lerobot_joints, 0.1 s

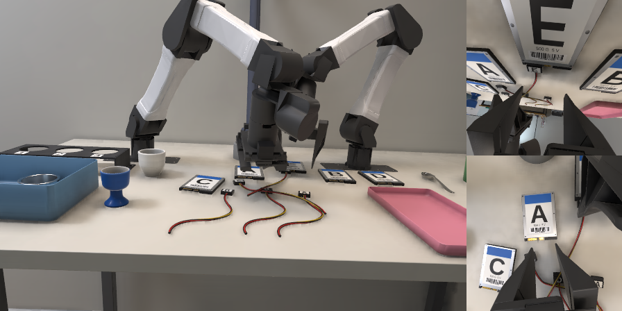R joints 47 39 79 80 74 40, 231 -7 42, -39 -1 -92, -8 100 2, 40. L joints 73 -21 144 35 121 53, 180 98 39, 58 -17 -80, 26 97 -1, 75. Camera 938 -71 224, -97 2 -23, 1 100 4
{"right_j1.pos": 47.0, "right_j2.pos": 38.7, "right_j3.pos": 78.5, "right_j4.pos": 79.6, "right_j5.pos": 73.8, "right_j6.pos": 39.5, "right_grip.pos": 53, "left_j1.pos": 73.4, "left_j2.pos": -21.3, "left_j3.pos": 144.0, "left_j4.pos": 35.1, "left_j5.pos": 120.8, "left_j6.pos": 52.6, "left_grip.pos": 100}

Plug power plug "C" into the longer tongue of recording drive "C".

{"right_j1.pos": 45.2, "right_j2.pos": 39.2, "right_j3.pos": 78.2, "right_j4.pos": 80.3, "right_j5.pos": 76.4, "right_j6.pos": 36.1, "right_grip.pos": 53, "left_j1.pos": 67.4, "left_j2.pos": -18.5, "left_j3.pos": 143.8, "left_j4.pos": 28.4, "left_j5.pos": 119.4, "left_j6.pos": 45.8, "left_grip.pos": 100}
